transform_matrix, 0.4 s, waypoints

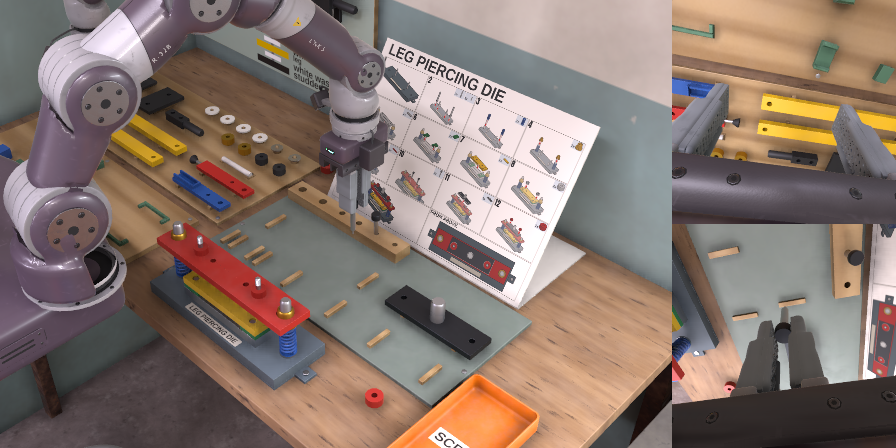R 472 -286 152, -1 -1 -100, 100 -1 -1, 14. L 370 217 157, 1 0 -100, 0 100 0, 94. Base. Camera -305 -1026 934, 56 56 -61, 70 -71 0
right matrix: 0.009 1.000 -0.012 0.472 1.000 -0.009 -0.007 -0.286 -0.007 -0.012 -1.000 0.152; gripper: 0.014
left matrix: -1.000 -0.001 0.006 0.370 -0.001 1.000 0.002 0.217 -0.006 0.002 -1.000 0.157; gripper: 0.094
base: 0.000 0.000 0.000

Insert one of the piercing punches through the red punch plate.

right matrix: 0.009 0.999 -0.050 0.314 1.000 -0.010 -0.008 -0.266 -0.009 -0.050 -0.999 0.179; gripper: 0.000
left matrix: -1.000 -0.001 0.007 0.371 -0.001 1.000 0.003 0.217 -0.007 0.003 -1.000 0.157
